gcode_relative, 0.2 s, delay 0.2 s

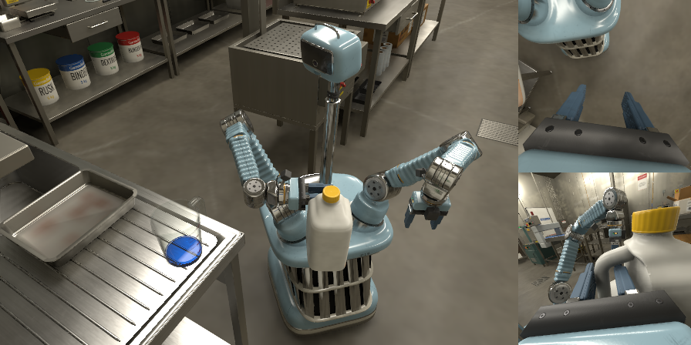R 295 -125 932, 27 96 -1, 96 -27 -2, 34. L 398 130 844, -16 4 -99, 32 95 -1, 66. Camera 1083 -486 1704, -77 15 -63, 22 97 -4

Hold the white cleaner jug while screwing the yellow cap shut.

T1 G91 G1 X-14.6 Y-29.7 Z34.0 A0.0 B-0.4 C-6.3 S0.0
